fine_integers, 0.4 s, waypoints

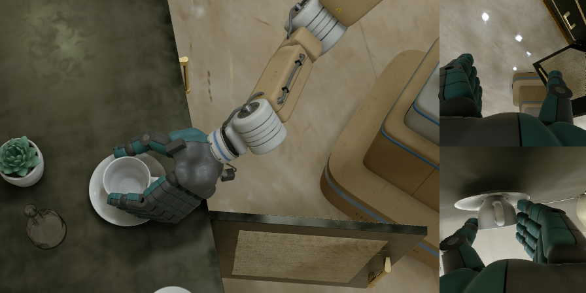R 712 -462 386, 72 -52 -46, 65 74 17, 82, tips 0 -88 177, 43 20 187, 14 20 187, -14 20 187, -43 20 187. L 676 241 325, 0 0 -100, 0 -100 0, 156, tips 0 97 180, 43 -93 183, 14 -93 183, -14 -93 183, -43 -93 183. Camera 960 -128 1653, -30 -19 -93, -56 83 1
71221,-46211,38627,8211,18894,-2763,8205,0,-8793,17652,4273,1991,18660,1424,1992,18660,-1424,1991,18660,-4273,1991,18660,67564,24140,32459,-31398,-8,36,15640,0,9661,18023,4273,-9338,18343,1424,-9338,18343,-1425,-9338,18343,-4273,-9338,18343

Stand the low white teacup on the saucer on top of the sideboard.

71010,-46009,39157,8209,18880,-2760,10670,0,-9759,18012,4273,4049,18437,1424,4050,18437,-1424,4049,18437,-4273,4049,18437,67541,24144,32477,-31390,-1,49,15640,0,9661,18023,4273,-9340,18342,1424,-9340,18342,-1424,-9340,18342,-4273,-9340,18342
